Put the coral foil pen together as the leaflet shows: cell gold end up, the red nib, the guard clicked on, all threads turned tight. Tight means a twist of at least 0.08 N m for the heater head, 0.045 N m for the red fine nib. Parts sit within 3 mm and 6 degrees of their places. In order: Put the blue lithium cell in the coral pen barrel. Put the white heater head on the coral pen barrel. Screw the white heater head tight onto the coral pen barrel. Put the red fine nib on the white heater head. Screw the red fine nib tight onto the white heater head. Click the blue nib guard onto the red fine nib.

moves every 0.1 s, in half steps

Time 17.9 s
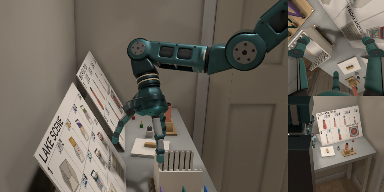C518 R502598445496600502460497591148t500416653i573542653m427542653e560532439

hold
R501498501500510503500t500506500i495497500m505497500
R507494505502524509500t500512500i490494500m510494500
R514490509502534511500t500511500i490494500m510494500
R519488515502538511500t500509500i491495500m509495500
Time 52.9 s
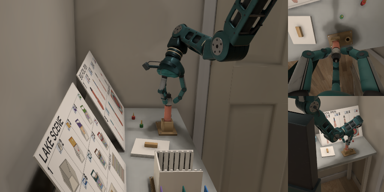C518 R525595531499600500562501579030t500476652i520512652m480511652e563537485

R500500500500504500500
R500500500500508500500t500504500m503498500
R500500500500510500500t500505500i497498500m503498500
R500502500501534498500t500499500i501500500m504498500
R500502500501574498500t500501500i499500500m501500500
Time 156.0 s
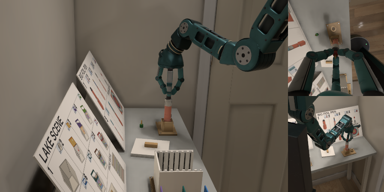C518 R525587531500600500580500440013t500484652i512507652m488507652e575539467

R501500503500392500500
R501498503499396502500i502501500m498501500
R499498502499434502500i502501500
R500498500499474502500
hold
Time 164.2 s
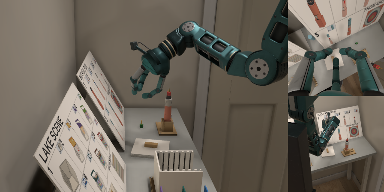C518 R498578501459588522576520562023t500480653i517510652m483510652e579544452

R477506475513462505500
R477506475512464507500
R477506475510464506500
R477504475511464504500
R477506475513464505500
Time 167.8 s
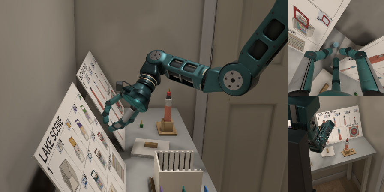C518 R476599477436577495486494599023t500480653i517510652m483510652e564553458

R493510500
R493510500
R493508500
R493508500
R493508500
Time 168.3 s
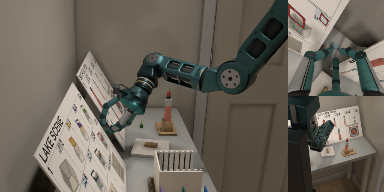C518 R474601477436576495486494599023t500480653i517510652m483510652e562552458

R491510499
R491510499
R493508500
R494508499
R496508495
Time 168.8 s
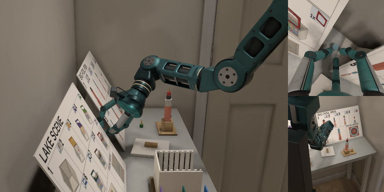C518 R472604477436577495486494599023t500480653i517510652m483510652e560551459

R495506493
R498502492
R500502488
R501502487
R501500487
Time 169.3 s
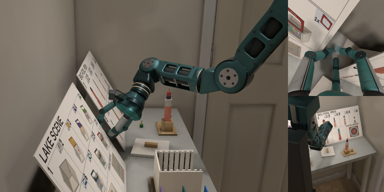C518 R472605474436577495486494599023t500480653i517510652m483510652e561552458

R501498487
R501500487
R500500488
R500502488t500498499
R501500487
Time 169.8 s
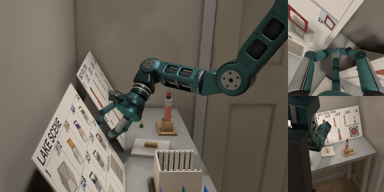C518 R472604471436577495486494599023t500481653i517510652m483510652e562553456

R501500487t500498500
R500500488t500498501
R502500489
R503500488
R501500487
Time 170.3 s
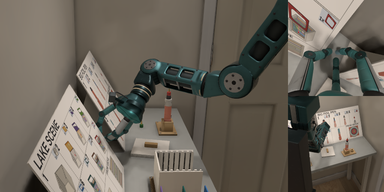C518 R472604468436577495486494599024t500479652i517510652m483510652e563554454

R500500488
R500500488t500499501
R502500489
hold
R499500497
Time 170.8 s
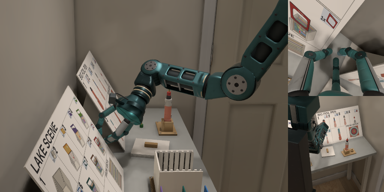C518 R473604465436577495486494599024t500480653i517510652m483510652e564555453

hold
hold
R497498512504498489500t500497500i502501500m498501500
R498494524508496475500t500491500i507504500m494504500
R494492531509494468500t500493500
R491494532509496468500t500497500
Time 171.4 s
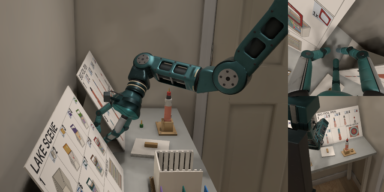C518 R472604468445583497483493598033t500474653i521512652m479512652e557551456

R486498531507500472500i502501500
R482502527506506478500
R479510520505512484500
R478516515502518489500
R478520510501522494500
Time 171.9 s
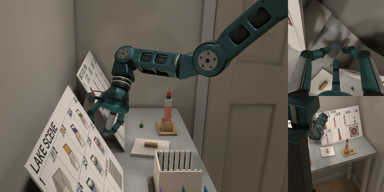C518 R468605475463593503486491599038t500473653i524514652m476514652e545541461

R478524506499526497500
R483528502500528500500
R485528498499528502500
R490530497499528502500
R492530498498526503500
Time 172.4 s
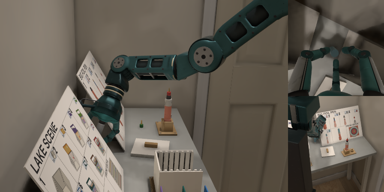C518 R463613476467594512512492599038t500473653i524514652m476514652e542539460

R499530497501518503500
R504524498501510503500
R503514499
hold
R500500500500500500500
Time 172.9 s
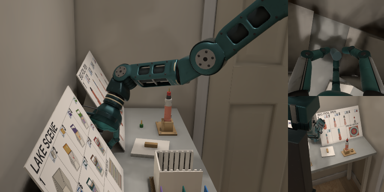C518 R464618476466593515521492597038t500473653i524514652m476514652e543540459

R500500500
hold
hold
Rt500504500i498499500m502499500
Rt500506500i496498500m504498500
Rt500506500
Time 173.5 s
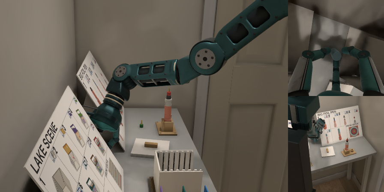C518 R464618476467593515521492597033t500476653i522513652m478513652e543540459

Rt500506500i496498500m504498500
Rt500506500i496498500m504498500
Rt500506500i496498500m504498500
Rt500503500i496498500m504498500
Rt500504498i496497498m504498498
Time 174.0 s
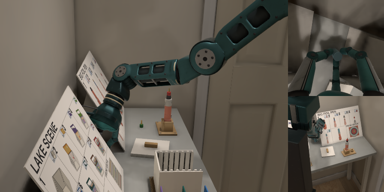C518 R463618476467593515521492597023t500483654i519511653m482511653e543540459

Rt500509495i489494494m510494494
Rt500513493i484491491m516491491
R500498500t500513493
R500488500500496500500
R499478502500490500500
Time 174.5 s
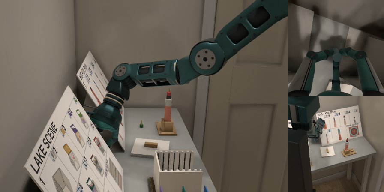C518 R463617476466593515520492598020t500484652i517510651m483510652e543540459

R501470503501482498500t500512494
R504466505501476498500
R512466503501472498500
R518468501501470498500
R523470497500472500500
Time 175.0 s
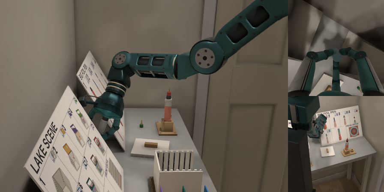C518 R465609477465593508499491600020t500484652i516510651m483510652e543540460

R524474495500476500500
R528478495500486500500
R529478498
R532478500
R529476505
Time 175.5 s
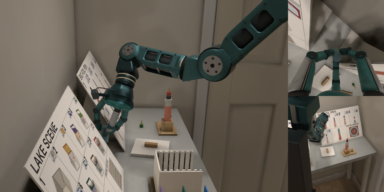C518 R473602476464593504488491599020t500484652i516510651m483510652e550545459

R535474511500506500500
R543468518498512499500
R550462529498520499500
R556456539499526497500
R559454546498534496500
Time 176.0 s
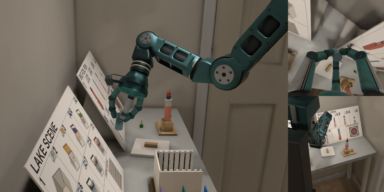C518 R484593482465593508501491600020t500484652i516510651m483510652e559550459

R556456551498538496500
R551460552497538498500
R548462553498538499500
R546464552499540497500
R544466551498540496500
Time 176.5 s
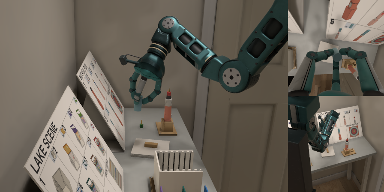C518 R497583495470594516531493595020t500484652i516510651m483510652e566553462

R542468552498538496500i486493493m516491491
R542470555498538496500
R544472556499538497500
R545472558498540499500
R546474564498540499500
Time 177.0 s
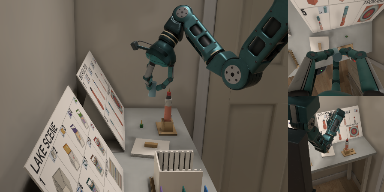C518 R509575511481595523565494576020t500484652i517510651m483510652e569552467

R549476568498538496500
R552480570498536496500
R555486569499532497500
R548494556500524500500
R537502540500516500500
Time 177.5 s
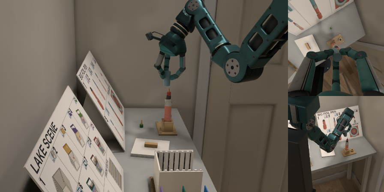C518 R523570528490596526584495554020t500484652i517510651m483510652e572549475

R520502521
R507500508501502498500
hold
R498500499
hold
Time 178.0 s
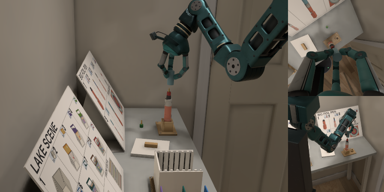C518 R525571531491596526586494551020t500484652i517510651m483510652e573549476

R498504499
R498508499
R498508499
R497508498
R497508498
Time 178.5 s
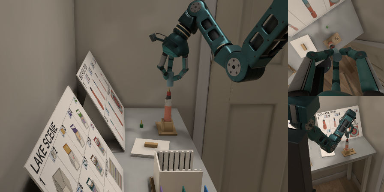C518 R525572531491596526586494551020t500484652i517510651m483510652e573549475

R498510499
R500510500i486493493m515490491
R500512500i486493493m515490491
R500512500i486493493m515490491
R500512500i486493493m515490491
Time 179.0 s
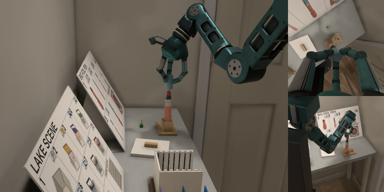C518 R525575531491596526586494551019t500484652i517510651m483510651e574550474

R500512500i486493493m515490491
R500512500i486493493m515490491
R500510500i486493493m515490491
R500510500i486493493m515490491
R501512498i486493493m515490491
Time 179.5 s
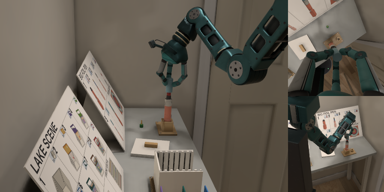C518 R524578531491596526586494551019t500484652i517510651m483510651e574551473

R501514498i486493493m515490491
R500512500i486493493m515490491
R500512500i486493493m515490491
R500512500i486493493m515490491
R500512500i486493493m515490491
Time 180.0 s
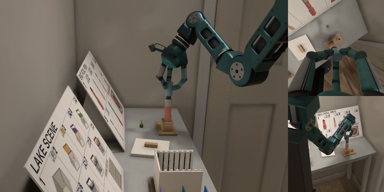C518 R525581530491596526586494551019t500484652i517510651m483510651e575552472

R500510500i486493493m515490491
R500512500i486493493m515490491
R500512500i486493493m515490491
R500510500i486493493m515490491
R500506500i486493493m515490491
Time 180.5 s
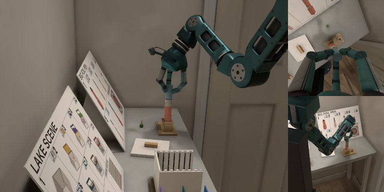C518 R525584531491596526586494551019t500484652i517510651m483510651e575552471

Ri486493493m515490491
Ri485493493m515490492
Ri485493493m515490492
Ri485493493m515490492
R500508500i486493493m515490491
R500514500i486493493m515490491
R501518498i485493493m515490491
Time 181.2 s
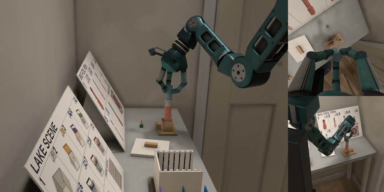C518 R524585531490596527586494551019t500484652i517510651m484509651e575552471

R501522498i485493493m514490492
R500524500i485493493m514490492
R500526500i485493493m514490492
Rm514492493
R501524498
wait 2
R501516498t500506497i492496496m507496497
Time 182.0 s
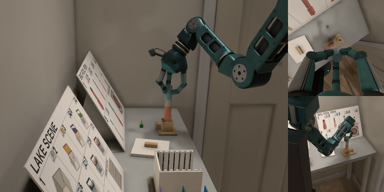C518 R524585531490596528586494551019t500485651i517510651m484509650e576552470

R501508498t500499500i499500500m501500500
R500502500i501500500m499500500
R500498500t500499500i501501500m499501500
R500494500t500498500i501501500m498501500
R501490498t500498500i502501500m498501500
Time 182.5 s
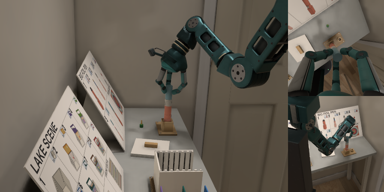C518 R524585530491596526586494551024t500482652i519511652m482511651e575552471

R500478500t500488500i507504500m492505501
R500464500t500484500i512507500m487508501
R499448502t500481500i516509500m483510501
R500444500t500482501i517510501m482510501
R500450500t500486501
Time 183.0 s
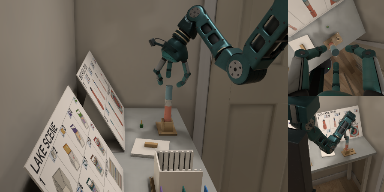C518 R525576530491596527586494551059t500463652i532519652m467519652e574550474

R500460500t500492500m494504500
R500476500
hold
hold
hold
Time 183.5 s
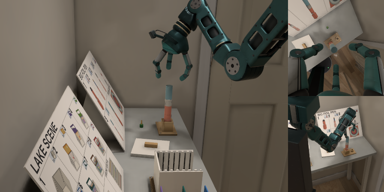C518 R525569530491596526586494551080t500452652i541524653m458524652e572548476

R511486485500506504500
R523470469500510512500
R532458456502516520500
R537454452503518523500
R532458456501516519500
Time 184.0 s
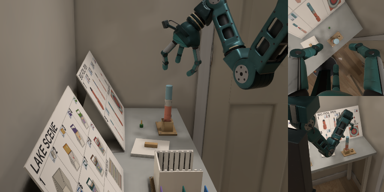C518 R531560521481594530591506541080t500452652i541524653m458524652e578553470

R524468467499512513500
R512482484
R503494495499502502500
hold
hold
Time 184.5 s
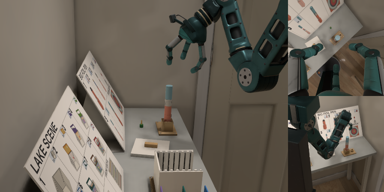C518 R533557518478593530592510537080t500452652i541524653m458524652e581555468

hold
hold
hold
hold
hold
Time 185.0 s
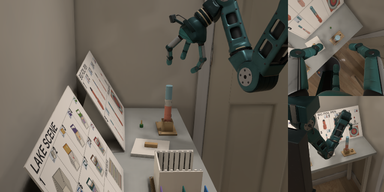C518 R533557518478593530592510537080t500452652i541524653m458524652e581555468

hold
hold
hold
hold
hold
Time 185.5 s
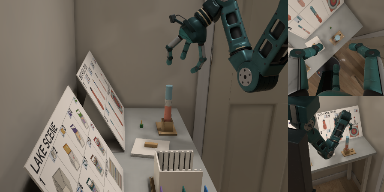C518 R533557518478593530592510537080t500452652i541524653m458524652e581555468

done
